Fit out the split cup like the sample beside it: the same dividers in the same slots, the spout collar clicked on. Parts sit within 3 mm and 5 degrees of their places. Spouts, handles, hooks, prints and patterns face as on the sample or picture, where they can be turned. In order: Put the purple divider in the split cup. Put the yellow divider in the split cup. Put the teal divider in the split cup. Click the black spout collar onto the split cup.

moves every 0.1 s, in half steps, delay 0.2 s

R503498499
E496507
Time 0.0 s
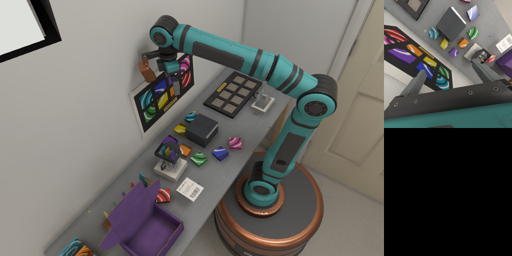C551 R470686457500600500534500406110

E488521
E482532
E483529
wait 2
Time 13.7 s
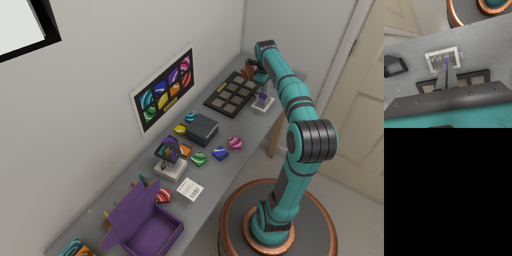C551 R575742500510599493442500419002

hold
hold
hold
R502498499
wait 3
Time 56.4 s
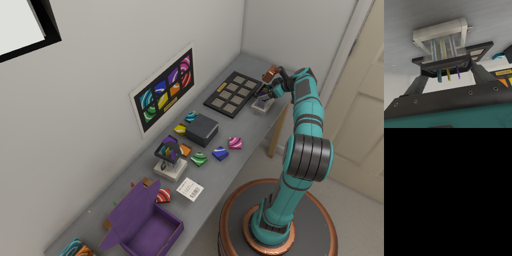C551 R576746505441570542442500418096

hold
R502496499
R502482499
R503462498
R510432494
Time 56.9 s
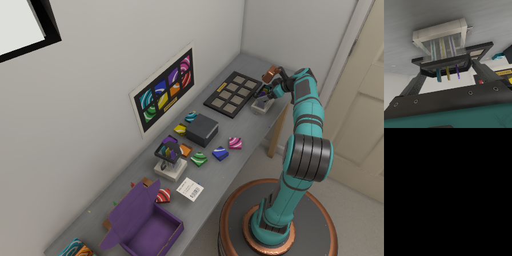C551 R576747505442570542442500418110

R518406487
R527390479
R534388475
R532408476
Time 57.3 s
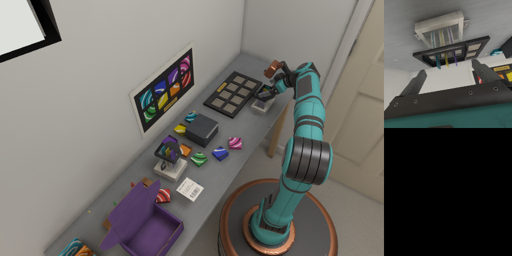C551 R577737504442570542442500418110

R528432481
R518458487
hold
hold
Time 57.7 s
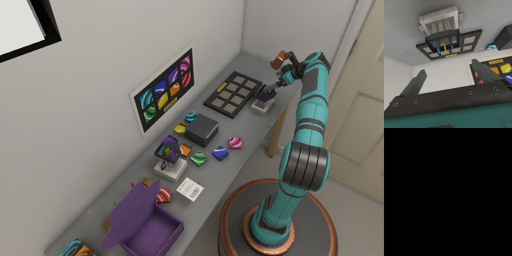C551 R582723501442570542442500418110

hold
hold
hold
hold
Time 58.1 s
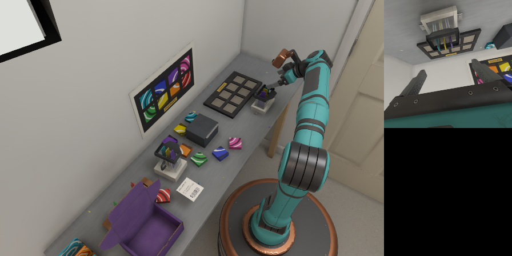C551 R582721501442570542442500418110

hold
hold
hold
hold
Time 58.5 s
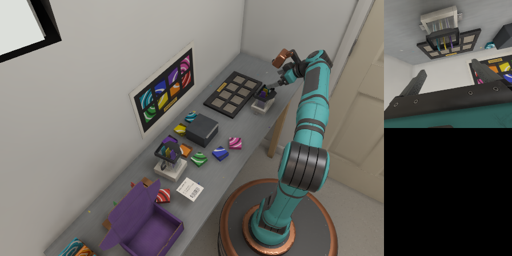C551 R582721501442570542442500418110

hold
hold
hold
hold
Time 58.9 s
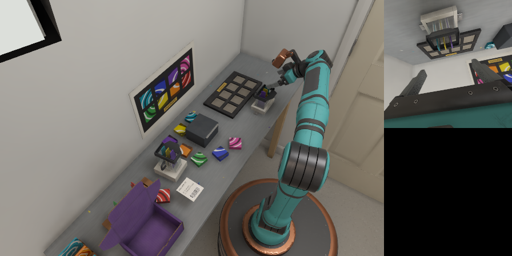C551 R582721501442570542442500418110

done
